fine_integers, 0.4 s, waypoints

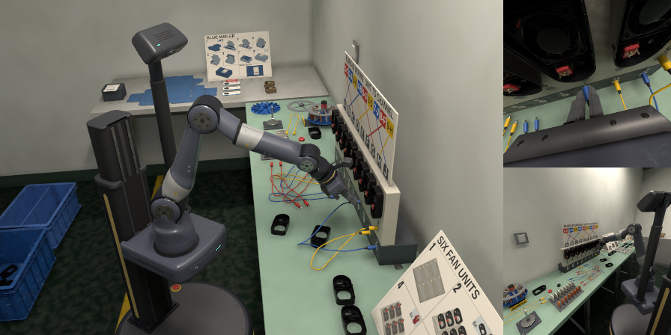R 599 296 121, 53 39 -75, 59 -81 0, 10. Base. Camera 1049 -874 956, -51 70 -49, 83 56 -6
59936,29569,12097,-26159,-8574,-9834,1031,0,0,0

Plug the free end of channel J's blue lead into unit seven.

60821,30122,12125,-26200,-8567,-9702,42,-3,0,0
